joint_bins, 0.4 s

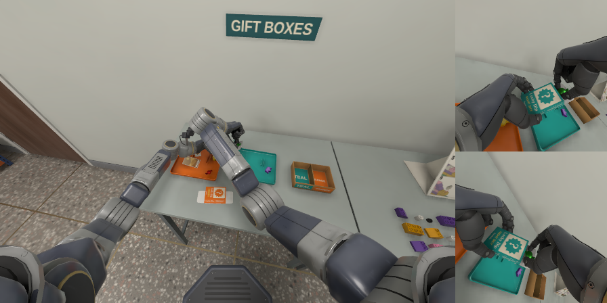R joints -31 56 -7 50 -40 -97 31, 603 -37 140, -13 -48 -87, 96 -26 0, 6, tips 16 32 124, 16 62 125, 6 44 71, -10 40 63, -21 39 57. L joints 22 46 -52 44 112 -53 -17, 618 17 84, -23 -89 -39, -97 26 -2, 51, tips 15 -13 124, 23 -79 125, 6 -79 125, -10 -43 56, -22 -41 51. Torso joints 590. Base. Head 0 49. Camera 113 1 648, 66 0 -75, 0 -100 0

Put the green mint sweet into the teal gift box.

128 128 128 128 128 128 128 22 128 124 129 128 131 129 128 128 128 128 128 128 128 128 128 128 128 128 128 128 128 128 96 128 128 128 128 128 128 128 128 128 128 128 128 128 128 128 128 128 128 128 128 128
